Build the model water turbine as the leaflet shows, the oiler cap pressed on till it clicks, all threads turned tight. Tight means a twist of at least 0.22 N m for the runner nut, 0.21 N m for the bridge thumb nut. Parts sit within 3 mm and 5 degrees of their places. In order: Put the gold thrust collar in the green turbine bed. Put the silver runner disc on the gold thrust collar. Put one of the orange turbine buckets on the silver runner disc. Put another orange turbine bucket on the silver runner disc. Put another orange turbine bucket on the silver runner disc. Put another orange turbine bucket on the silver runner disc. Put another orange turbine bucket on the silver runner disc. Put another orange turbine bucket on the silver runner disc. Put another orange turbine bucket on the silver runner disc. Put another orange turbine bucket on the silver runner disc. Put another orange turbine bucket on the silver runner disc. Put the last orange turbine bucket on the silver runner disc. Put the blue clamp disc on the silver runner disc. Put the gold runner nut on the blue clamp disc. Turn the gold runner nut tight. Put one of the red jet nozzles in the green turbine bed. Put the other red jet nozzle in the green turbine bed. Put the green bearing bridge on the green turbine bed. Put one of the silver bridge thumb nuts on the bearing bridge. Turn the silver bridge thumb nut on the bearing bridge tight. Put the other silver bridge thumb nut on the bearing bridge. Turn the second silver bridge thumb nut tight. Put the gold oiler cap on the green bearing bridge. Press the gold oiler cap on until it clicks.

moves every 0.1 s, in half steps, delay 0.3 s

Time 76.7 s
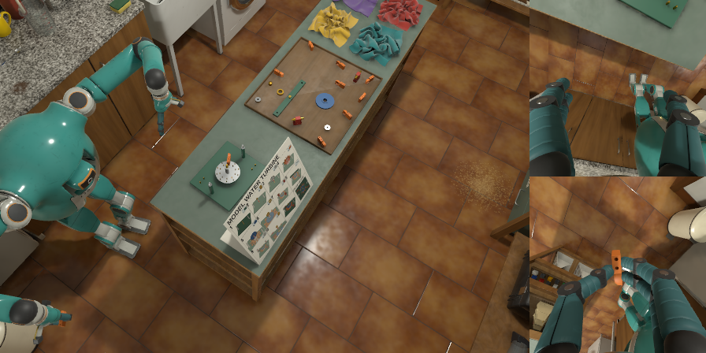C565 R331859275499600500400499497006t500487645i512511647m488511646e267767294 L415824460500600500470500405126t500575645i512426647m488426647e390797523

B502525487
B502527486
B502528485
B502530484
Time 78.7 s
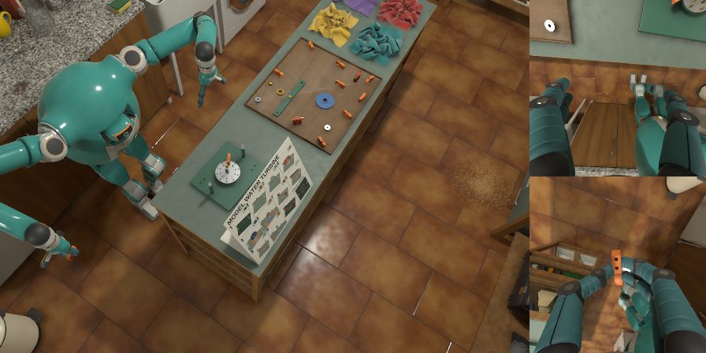C565 R328859335499600500403499523006t500487645i512511647m488511646e270767372 L457824492500600500446500416126t500575645i512426647m488426647e450797560

B503538480
B503538480
B503537481
B502535481
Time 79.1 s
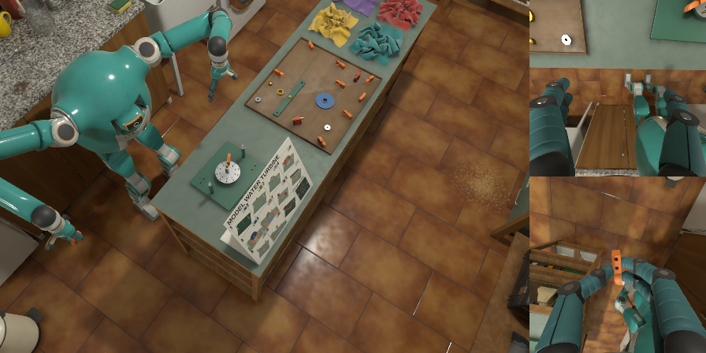C565 R329859350499600500404499530006t500487645i512511647m488511646e274767390 L468824498500600500441500419126t500575645i512426647m488426647e465797566

B502534482
B502534483
B502533483
B502531484
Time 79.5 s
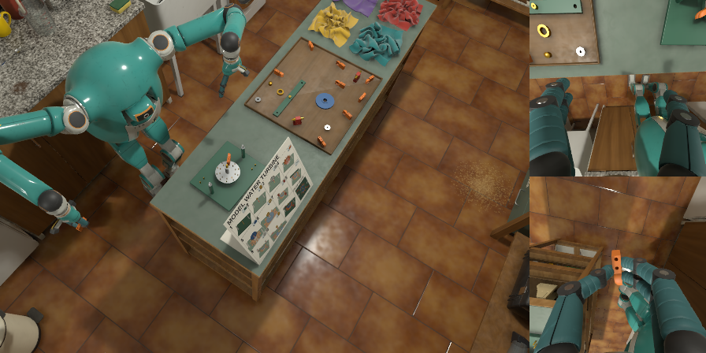C565 R331858363499600500406499535006t500487645i512511647m488511646e279767406 L479824503500600500436500423126t500575645i512426647m488426647e480797571

B502529485
B502527485
B502526486
B502525487
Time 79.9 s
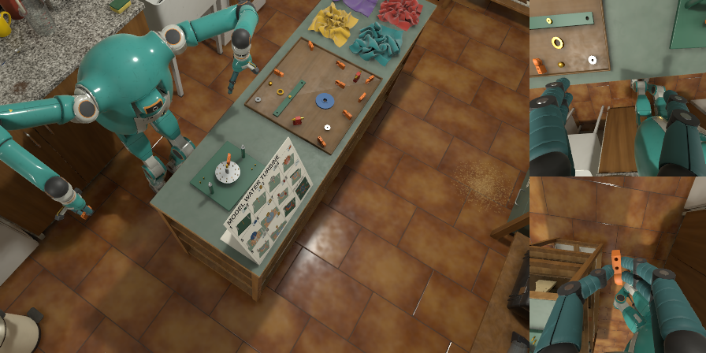C565 R334858375499600500408499540006t500487645i512511647m488511646e284767419 L488824507500600500433500426126t500575645i512426647m488426647e493797575

B501523488
B501520490
B501518491
B501516491
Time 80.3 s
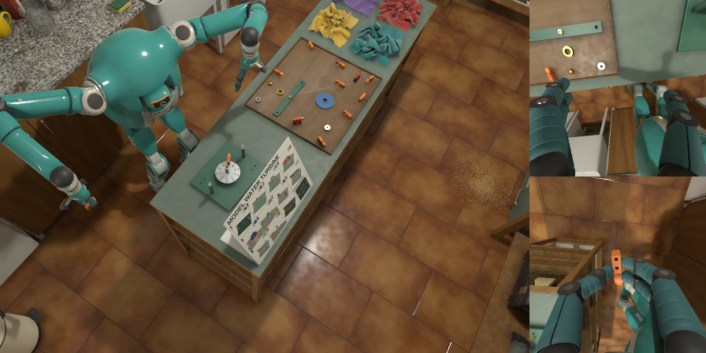C565 R337858384499600500410499544006t500487645i512511647m488511646e288767430 L496824509500600500430500429126t500575645i512426647m488426647e503797577

B501514492
B501512494
B500509495
B500507496
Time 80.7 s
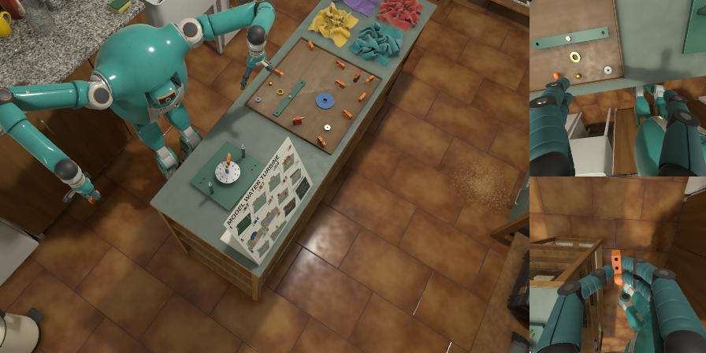C565 R338859390499600500411499546006t500487645i512511647m488511646e291767437 L501824511500600500427500431126t500575645i512426647m488426647e510797578

B500505498
hold
hold
hold
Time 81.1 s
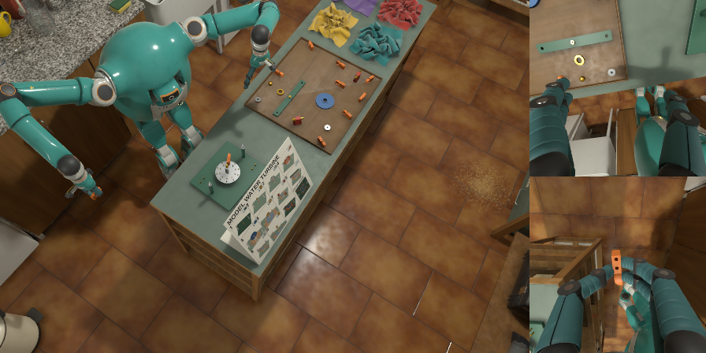C565 R339858393499600500412499547006t500487645i512511647m488511646e292767441 L504824511500600500427500432126t500575645i512426647m488426647e513797579

R522500507500494500500
R549496516500488500500
R574496525500482500500
R591496529502478501500
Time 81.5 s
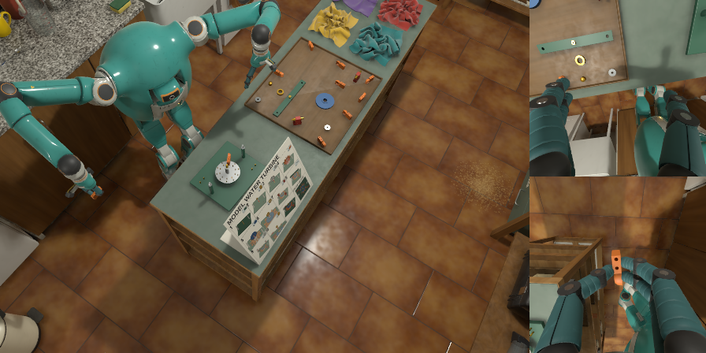C565 R340859393499600500412499547006t500487645i512511647m488511646e292767440 L504824511500600500427500432126t500575645i512426647m488426647e513797579

R600496532502476501500
R604494534500476500500
R604494534500476500500
R605494533500474500500e567620408
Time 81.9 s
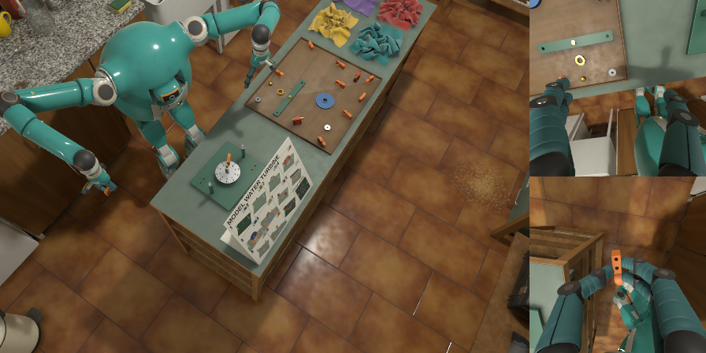C565 R357858399499600501406499533006t500487645i512511647m488511646e295777428 L504824512500600500427500432126t500575645i512426647m488426647e513797579

R605496533500474500500e594606417
R605496533500476500500
R605494535500474500500
R605494535502474501500e622540461
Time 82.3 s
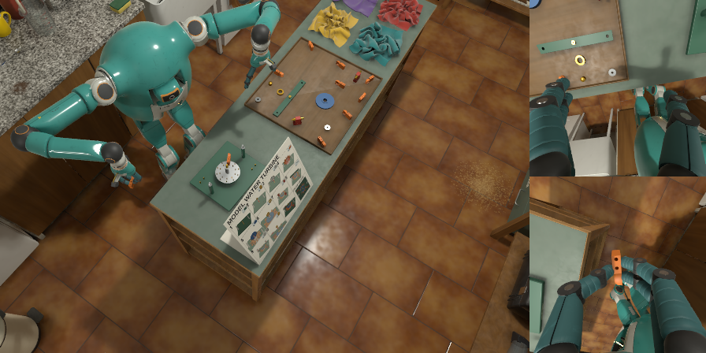C565 R380856406498600500401498515006t500487645i512511647m488511646e309801409 L504824512500600500427500432126t500575645i512426647m488426647e513797579

R605496535502474501500e619504473
R602496533500476500500e609490484
R601496535500476500500e611490492
R604492534500474500500e610484501
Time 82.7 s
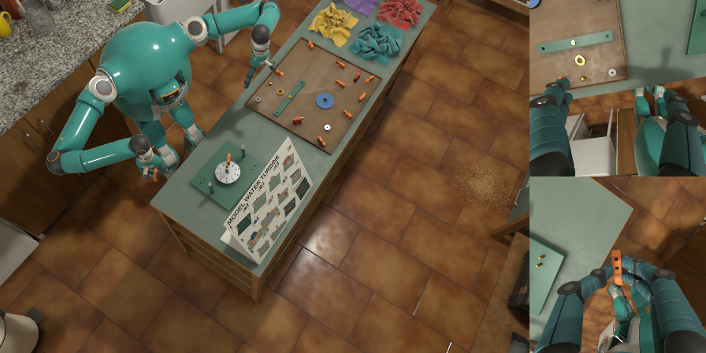C565 R403855414498600501400498495006t500487645i512511647m488511646e336810400 L504824512500600500427500432126t500575645i512426647m488426647e513797579

R604494534500474500500e610488510
R602494533498476499500e604480518
R604496534498474499500e602480526
R605494533500474500500
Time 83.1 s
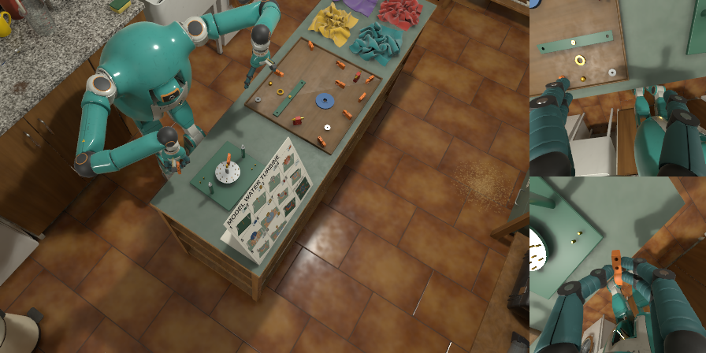C565 R426854421496600500403497476006t500487645i512511647m488511646e361808400 L504824512500600500427500432126t500575645i512426647m488426647e513797579

R600496532500476500500
R594502531501478498500
R572518524499482497500
R547536515498488499500
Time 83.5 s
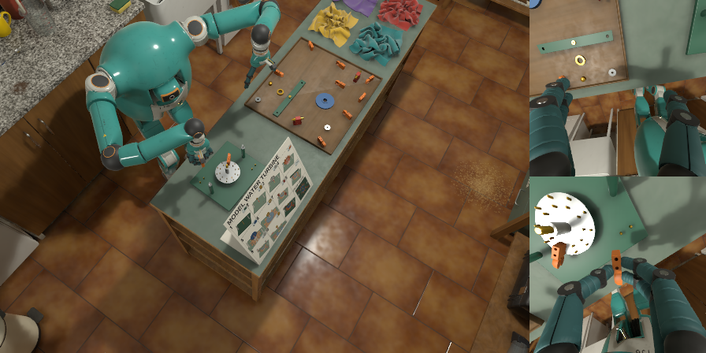C565 R449853429496600499409496458006t500487645i512511647m488511646e384805407 L504824512500600500427500432126t500575645i512426647m488426647e513797579

R522540507
R508530503501498498500
R501516498
hold
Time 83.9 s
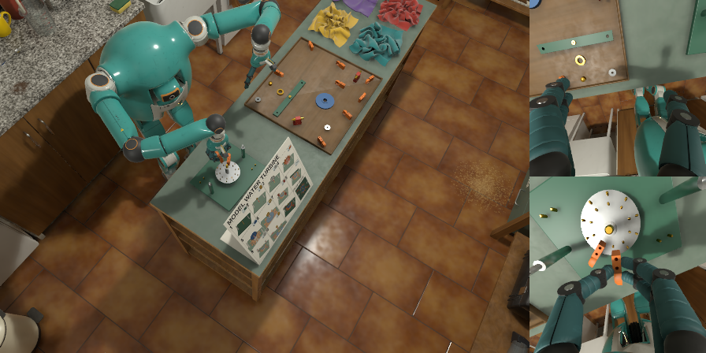C565 R463858433496600499415496448006t500487645i512511647m488511646e394808413 L504824512500600500427500432126t500575645i512426647m488426647e513797579

hold
hold
hold
R497506501
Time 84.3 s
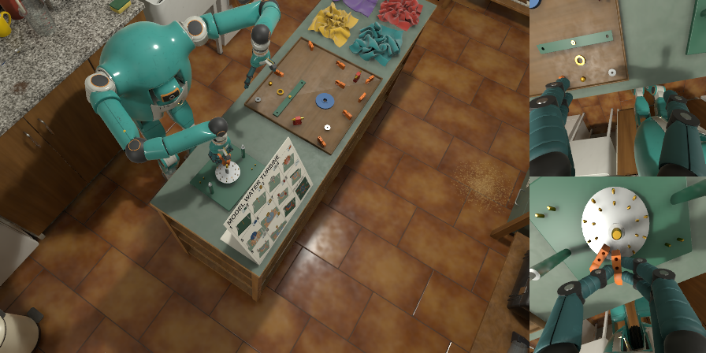C565 R463861433497600499415496447006t500487645i512511647m488511646e394809413 L504824512500600500427500432126t500575645i512426647m488426647e513797579

R494510501498500499500
R496514500
R498516499
R500518500
R500516500
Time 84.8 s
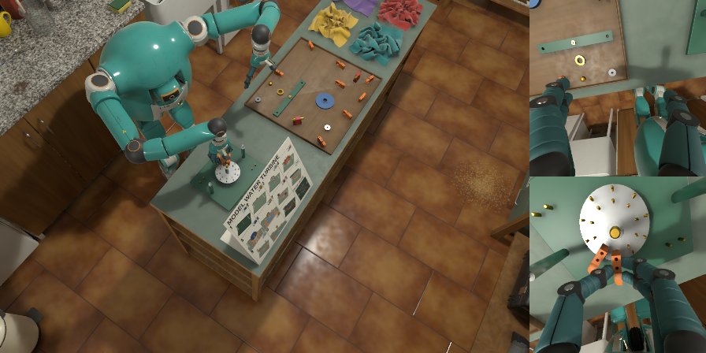C565 R463863433497600498415497447006t500487645i512511647m488511646e393810413 L504824512500600500427500432126t500575645i512426647m488426647e513797579

R500510500
R500504500
hold
hold
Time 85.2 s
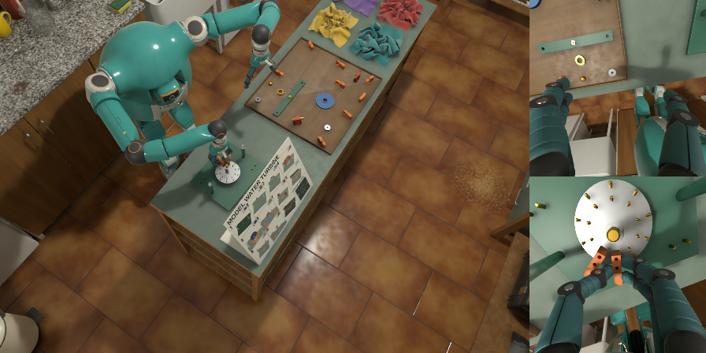C565 R462866433497600498415497447006t500487645i512511647m488511646e393812412 L504824512500600500427500432126t500575645i512426647m488426647e513797579

hold
Rt500508497i500494498m500494498
R500500500t500499500i500499500m500499500
R500498500t500498500i500501500m500501500
R500496500t500498500i500503500m500503500
R500486500t500498500i500503500m500503500
R500476500
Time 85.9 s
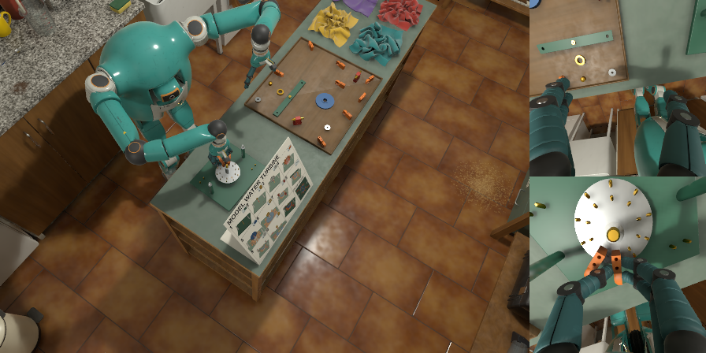C565 R462866433497600498415496447009t500485646i512512647m488512647e393811412 L504824512500600500427500432126t500575645i512426647m488426647e513797579

R500480500i500503500m500502500
hold
hold
hold
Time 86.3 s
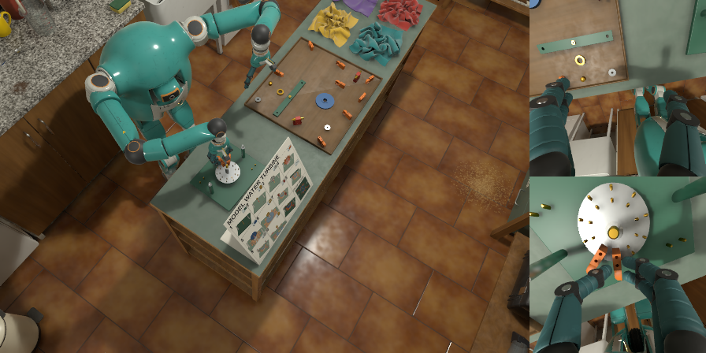C565 R462863433497600498415497447014t500483646i512515647m488515647e393810412 L504824512500600500427500432126t500575645i512426647m488426647e513797579

R496482500t500497500i500503500m500504500 L508512514500498500500t500496500i500504500m500504500e491488525
R486462496t500493500i500507500m500507500 L516524531500496500500t500488500i500512500m500512500e479478556
R461456487m500507500 L524536553500494500500t500488500i500512500m500512500e466472580
R434456477 L530546566500494500500t500490500i500511500m500511500
R415468470 L534556571500492500500t500493500i500511500m500511500
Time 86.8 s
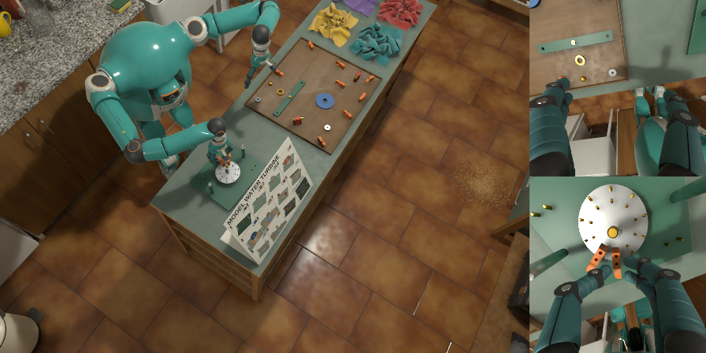C565 R462860433497600498415497447018t500482646i512517647m488517647e392808412 L505826514500600500427500431126t500572646i512429647m488429647e511795584

R410472467501500498500 L535554572500492500500t500494500i500511500m500511500
R407476468 L536556574500492500500t500495500i500511500m500511500
R407476468 L536556574498490499500t500494500i500511500m500511500
R407476468502500501500 L536556574498490499500t500493500i500511500m500511500
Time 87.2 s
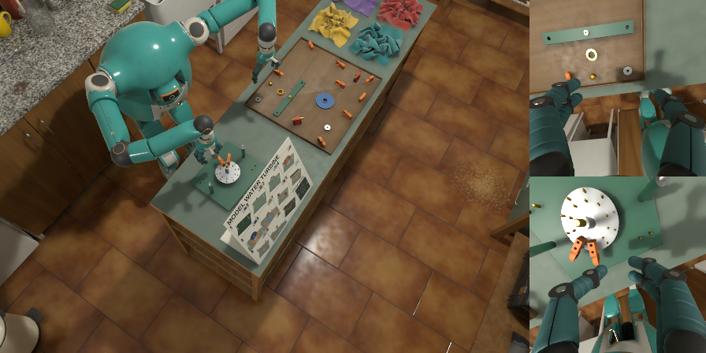C565 R447851428498600498415497447029t500476646i512523647m488523647e376804404 L512837528500600500431500428098t500559646i512444647m488444647e499785603

R407476468 L536556574500492500500t500492500i500511500m500511500
R408476466503500499500 L536552570501492498500t500491500i500512500m500512500
R410476467 L532550565501492498500t500491500i500512500m500512500
R409476469 L527544555501494498500t500491500i500512500m500512500
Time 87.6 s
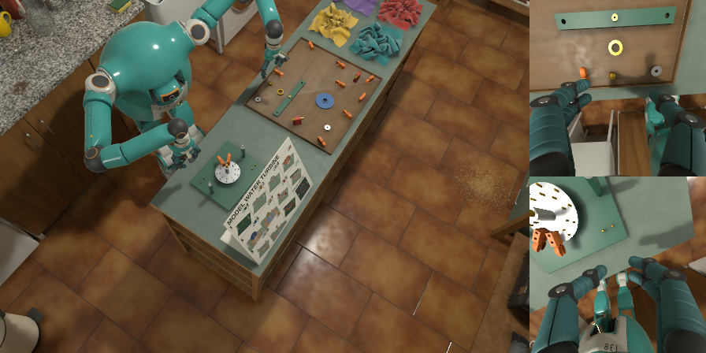C565 R426846421499600499415498447030t500476646i512523647m488523647e354801399 L520850545500600500436500423077t500552646i512457647m488457647e486774610

R407476468 L521538542501496498500t500491500i500506500m500506500
R410478467500500500500 L513532525t500489500i500506500m500506500
R416482469e406468533 L507524511500498500500t500488500
R437494477 L502512504t500495499i500502499m500502499
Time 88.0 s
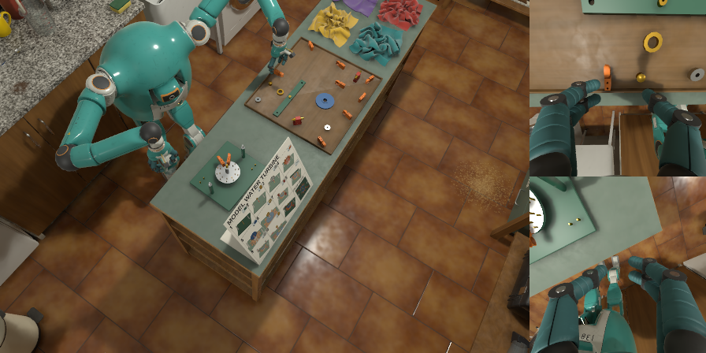C565 R406840413500600500415500447030t500476646i512523647m488523647e331797401 L527860558500600500440501420053t500541646i512471647m488471647e483771611

R457506485 Lt500491498i500508498m500508498
R481508493 Lt500496500i500501500m500501500
R495504497 Lt500493498i500504499m500504499
Lt500486496i500509498m500509498
